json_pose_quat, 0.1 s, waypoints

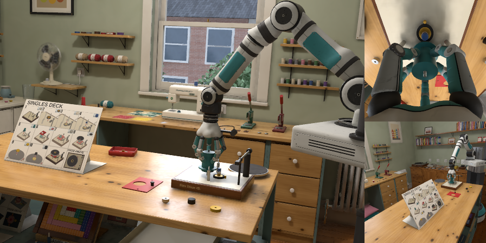R 572 171 112, 0 0 -100, 44 90 0, 44, tips 0 -31 146, 29 -10 145, 17 24 145, -18 24 145, -29 -10 145. Base. Camera -572 1287 538, 75 -64 -17, -64 -77 5
{"arm": {"position": [0.572, 0.171, 0.112], "rotation": [0.001, 0.227, 0.974, -0.001], "gripper": 0.044, "thumb": [0.000, -0.031, 0.146], "index": [0.029, -0.010, 0.145], "middle": [0.017, 0.024, 0.145], "ring": [-0.018, 0.024, 0.145], "little": [-0.029, -0.010, 0.145]}, "base": [0.000, 0.000, 0.000]}

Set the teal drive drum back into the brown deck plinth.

{"arm": {"position": [0.572, 0.171, 0.098], "rotation": [-0.001, 0.223, 0.975, 0.001], "gripper": 0.029, "thumb": [0.000, -0.018, 0.140], "index": [0.010, -0.005, 0.136], "middle": [0.005, 0.007, 0.136], "ring": [-0.008, 0.010, 0.138], "little": [-0.010, -0.004, 0.136]}}
